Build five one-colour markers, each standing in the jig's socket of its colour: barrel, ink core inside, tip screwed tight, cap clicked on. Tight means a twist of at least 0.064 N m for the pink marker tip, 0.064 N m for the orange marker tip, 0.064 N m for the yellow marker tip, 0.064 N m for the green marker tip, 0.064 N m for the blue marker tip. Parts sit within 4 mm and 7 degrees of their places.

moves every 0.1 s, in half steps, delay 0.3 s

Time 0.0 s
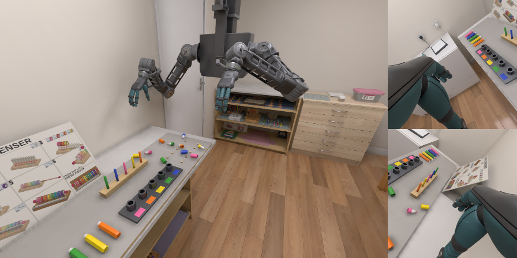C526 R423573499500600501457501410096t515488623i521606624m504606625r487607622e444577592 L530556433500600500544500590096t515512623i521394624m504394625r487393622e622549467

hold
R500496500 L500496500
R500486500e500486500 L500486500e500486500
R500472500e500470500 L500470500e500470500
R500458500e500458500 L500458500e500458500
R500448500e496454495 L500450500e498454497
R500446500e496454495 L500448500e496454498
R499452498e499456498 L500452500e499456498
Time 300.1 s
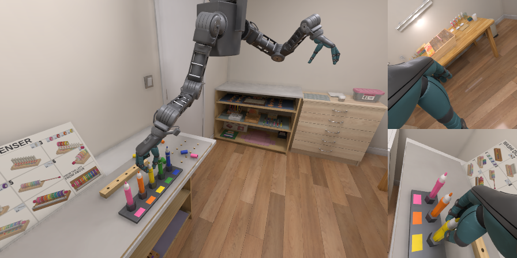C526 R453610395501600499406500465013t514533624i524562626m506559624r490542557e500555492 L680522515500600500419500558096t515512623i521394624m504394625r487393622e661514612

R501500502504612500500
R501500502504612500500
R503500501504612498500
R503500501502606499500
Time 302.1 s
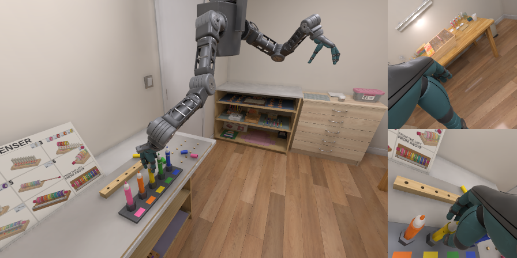C526 R453610395501600499423501564030t514524624i524570626m506568625r490542560e511545460 L680522515500600500419500558096t515512623i521394624m504394625r487393622e661514612

R497500499498392501500r500499503e463532613
R498500501498390501500
R497498499498392501500
R498498496498392501500
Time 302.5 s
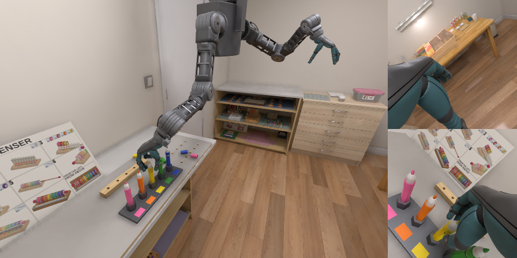C526 R453610395501600500400501493031t514524624i524570626m506569626r490540565e508554483 L680522515500600500419500558096t515512623i521394624m504394625r487393622e661514612

R498498496498392501500e391474574
R497500499497392499500
R497498499499398498500
R499498498499406498500
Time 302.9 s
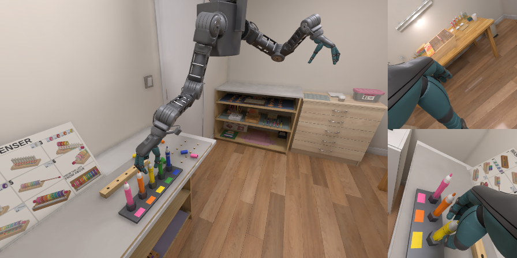C526 R453610394499600501433500426031t514524624i524570626m507570626r490540566e492553500 L680522515499600500419500558096t515512623i521394624m504394625r487393622e661514612

R499498498499410498500
R497500499498414496500e415432474
R495498498499416498500
R498498496499416498500
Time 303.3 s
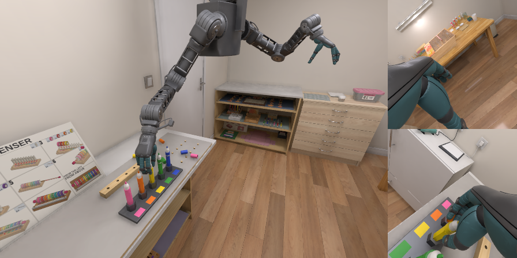C526 R454611395499600501496501400031t514524624i524570626m507570626r490540566e467540504 L680522515499600500419500558096t515512623i521394624m504394625r487393622e661514612

R498498496499412498500
R501498497497410499500
R501498497497410499500
R500498500498416501500
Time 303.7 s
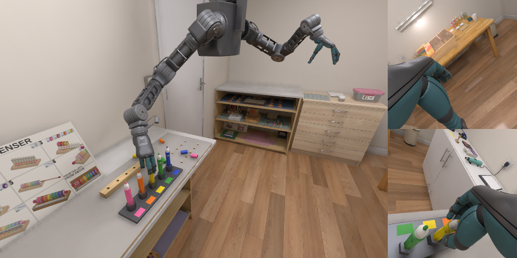C526 R453611395499600501553501415031t514524624i524570626m507570626r490540566e459532494 L680522515499600500419500558096t515512623i521394624m504394625r487393622e661514612

R499498498500424500500
R498500501500448500500
R499500498500476500500
R499502503
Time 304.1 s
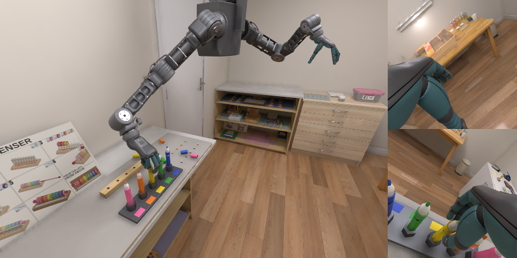C526 R453610395500600500592500460031t514524624i524570626m507570626r490540566e460527476 L680522515500600500419500558096t515512623i521394624m504394625r487393622e661514612

hold
Rt501502500i500497500m500498500
Rt501506500i500493500m500494500
R502500499500504500500
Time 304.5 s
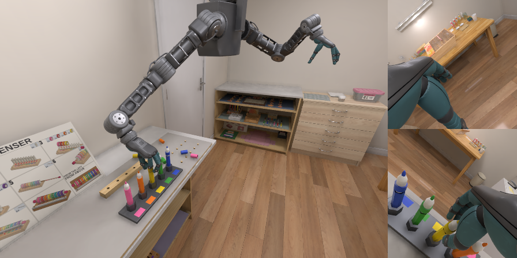C526 R453610394500600500595500470031t514524624i524570626m507570626r490540566e462526472 L680522515500600500419500558096t515512623i521394624m504394625r487393622e661514612

R502500499500506500500t500505500i500493500m500494500
R500500500500506500500t500504500i500493500m500494500
R500500500500506500500t500504500i500493500m500494500
R500500500500506500500t500500499i500498499m500497499
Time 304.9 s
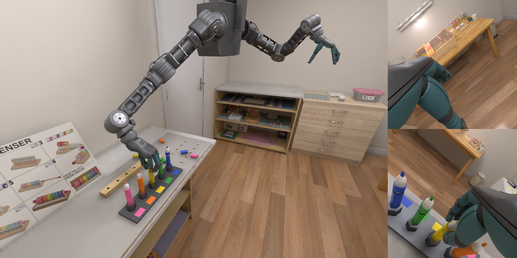C526 R453610394500600500595500468019t515529625i524562626m507564626r490540566e461526473 L680522515500600500419500558096t515512623i521394624m504394625r487393622e661514612

R500500500500516500500t500507498i499496498
R500500500500534500500t501514496i498495497m499496497r500500497
R500502500500562500500t502517495i498493497m499494497
R500502500502588499500
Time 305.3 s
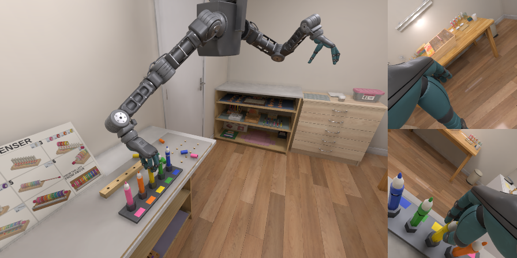C526 R453610394500600500592500462016t515529625i524559626m507560626r490540566e461527475 L680522515500600500419500558096t515512623i521394624m504394625r487393622e661514612

R500500500502598499500i499492498r500500497
R500500500500594500500e507526585
R500500500500586500500r500500497
R502500499499584498500e527530553
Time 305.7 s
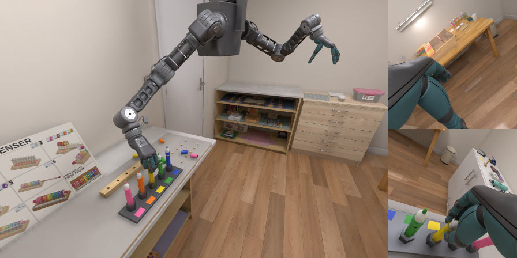C526 R453611394500600501559501419013t514531624i524559625m506560625r490540562e459531492 L680522515500600500419500558096t515512623i521394624m504394625r487393622e661514612

R500500500499582498500r500501497
R502500499500584500500e573558527
R499500498500588500500
R499500498502592499500r500501498
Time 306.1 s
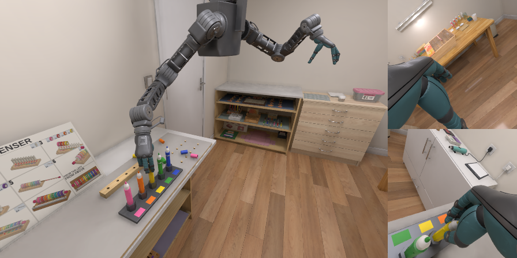C526 R453610394500600500504500400013t514531624i524559626m506560625r490540559e464538503 L680522515500600500419500558096t515512623i521394624m504394625r487393622e661514612

R498500501503600501500
R498502501503608501500
R501502502503612501500t503514496r500501499
R498502501503612501500
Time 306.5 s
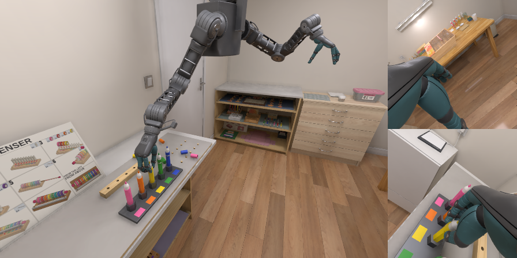C526 R453610394501600500443500418013t514531624i524559626m506560625r490542556e485551503 L680522515500600500419500558096t515512623i521394624m504394625r487393622e661514612

R501502502504612500500e574498399
R501502502504614498500
R499502503504614498500
R501500502504612498500
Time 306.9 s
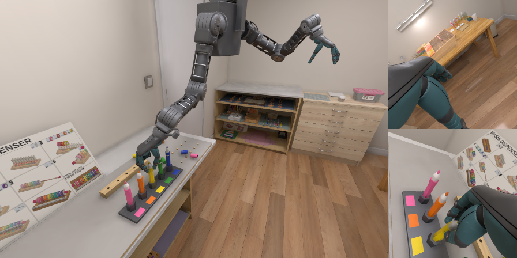C526 R453610394500600499402500482013t515531624i524559626m506560625r490543555e506555486 L680522515500600500419500558096t515512623i521394624m504394625r487393622e661514612

R502500504504612498500
R504502503504612498500
R503500501504606498500
R501500502502596499500
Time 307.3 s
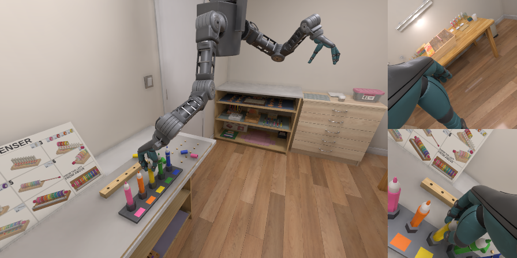C526 R453611395500600499418501557013t515531624i524559626m506560625r490543555e511546463 L680522515500600500419500558096t515512623i521394624m504394625r487393622e661514612

R501500502502578499500
R503500501502544499500
hold
hold
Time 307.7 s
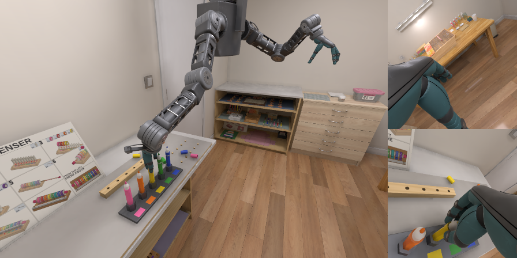C526 R453611395500600499472501596013t515531624i524559626m506560625r490543555e501530445 L680522515500600500419500558096t515512623i521394624m504394625r487393622e661514612

hold
hold
R500500500500490500500t501509498i499495498m500496499
R500500500500480500500t500501500i500499500m500499500
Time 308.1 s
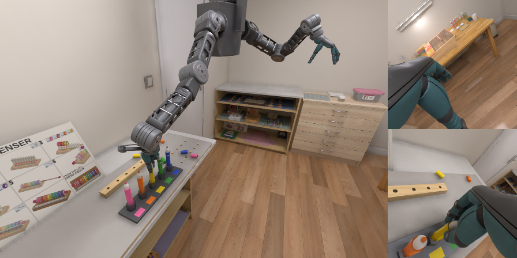C526 R454611395500600500478500598013t515531624i524559626m506560625r490543555e499527443 L680522515500600500419500558096t515512623i521394624m504394625r487393622e661514612

R500502500500466500500t500498500i500502500m500502500
R500500500498454501500t500497500i500504500m500504500
R500500500498436501500t500493500i500511500m500508500r500499502
R500502500498422501500t500493500i499510500m500508500r500499505
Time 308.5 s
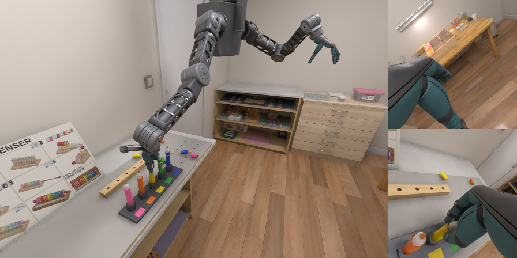C526 R453611395500600500466500594016t515529625i525560626m506561625r490543555e503531446 L680522515500600500419500558096t515512623i521394624m504394625r487393622e661514612

R497502499500408500500t500497500m500505500r500497506
R500500500500398500500i499502500r500498506e526562601
R500500500499394503500r500499505
R500500500498392501500i500499500r500500504
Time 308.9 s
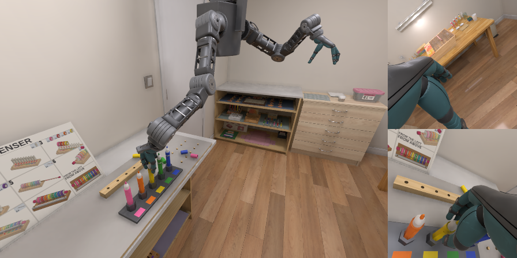C526 R453611395501600500423501564032t515523624i524570626m506569625r490541560e511545460 L680522515500600500419500558096t515512623i521394624m504394625r487393622e661514612

R497500499498392501500
R497498499498392501500
R499500498498390501500e430510600
R499500498498390501500
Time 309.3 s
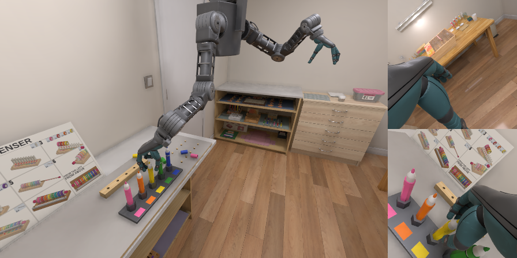C526 R453611395500600501400500493031t515524624i524570626m506570625r490540565e510554482 L680522515500600500419500558096t515512623i521394624m504394625r487393622e661514612

R498498496497392499500
R498498496497394499500
R496498497497398499500
R497498499499404498500
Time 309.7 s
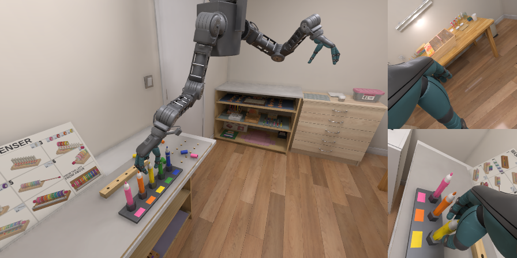C526 R454611395499600501433500425031t515524624i524569626m506570625r490540566e494554500 L680522515499600500419500558096t515512623i521394624m504394625r487393622e661514612

R499498498499410498500
R497498499499412498500
R497500499499414498500e437446457
R496498497499412498500
